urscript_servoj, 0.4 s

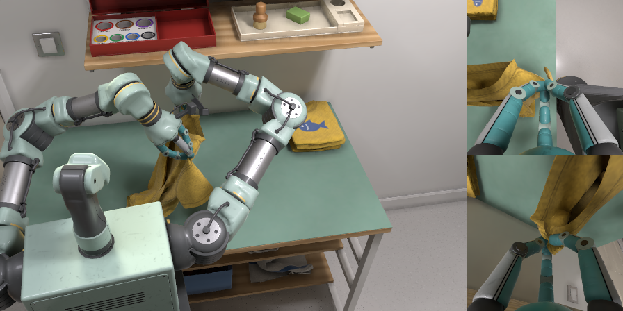R joints 111 49 -77 111 -135 129 110, 503 -257 1132, 40 -4 -92, 9 100 0, 0, tips 0 -2 147, 12 9 142, -4 7 148. L joints 101 -8 -63 97 -113 99 -76, 319 -233 1133, -5 -52 -85, -90 -35 26, 0, tips 0 5 148, 3 -5 147, -10 -7 147. Torso joints 315. Base. Camera -563 -117 1993, 69 -19 -70, -25 -97 1
servoj([1.9338, 0.8500, -1.3379, 1.9310, -2.3648, 2.2567, 1.9162]) # right
rq_move(254) # right
set_thumb([0.000, -0.002, 0.147]) # right
set_index([0.012, 0.009, 0.142]) # right
set_middle([-0.004, 0.007, 0.148]) # right
servoj([1.7677, -0.1421, -1.1074, 1.6929, -1.9772, 1.7296, -1.3249]) # left
rq_move(255) # left
set_thumb([0.000, 0.005, 0.148]) # left
set_index([0.003, -0.005, 0.147]) # left
set_middle([-0.010, -0.007, 0.147]) # left
set_torso([0.315])
set_base([0.000, 0.000, 0.0000])

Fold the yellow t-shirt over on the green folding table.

servoj([2.1117, 0.8037, -1.3791, 1.7917, -2.3343, 2.3490, 1.7807]) # right
rq_move(205) # right
set_thumb([0.000, 0.025, 0.128]) # right
set_index([-0.008, -0.004, 0.128]) # right
set_middle([0.027, -0.016, 0.118]) # right
servoj([1.8646, -0.1606, -0.9954, 1.5874, -1.9318, 1.7758, -1.3721]) # left
rq_move(187) # left
set_thumb([0.000, -0.024, 0.127]) # left
set_index([-0.027, 0.016, 0.117]) # left
set_middle([0.022, 0.013, 0.120]) # left
